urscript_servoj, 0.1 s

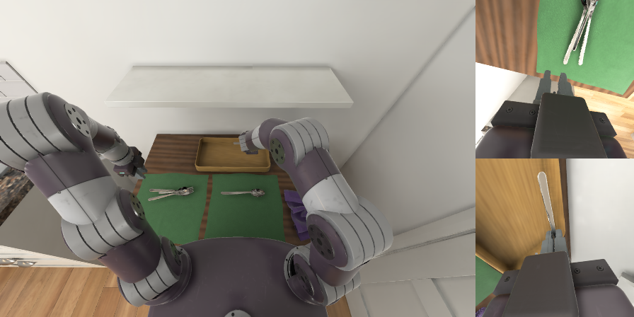R joints -22 15 47 79 -85 24 12, 575 -75 89, 66 -16 -73, 74 1 67, 6. L joints 33 24 -1 118 7 33 -129, 391 381 110, 13 0 -99, -99 0 -13, 18. Torso joints 658. Base. Head 0 52. Camera 17 1 687, 61 0 -79, 0 -100 0
servoj([-0.3880, 0.2598, 0.8154, 1.3785, -1.4791, 0.4141, 0.2036]) # right
rq_move(238) # right
servoj([0.5676, 0.4122, -0.0127, 2.0557, 0.1305, 0.5790, -2.2440]) # left
rq_move(206) # left
set_torso([0.658])
set_base([0.000, 0.000, 0.0000])
set_head([0.0008, 0.9085])

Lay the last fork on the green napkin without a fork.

servoj([-0.4121, 0.2651, 0.6745, 1.5332, -1.2622, 0.3939, 0.0193]) # right
rq_move(241) # right
servoj([0.5678, 0.4114, -0.0124, 2.0566, 0.1312, 0.5779, -2.2447]) # left
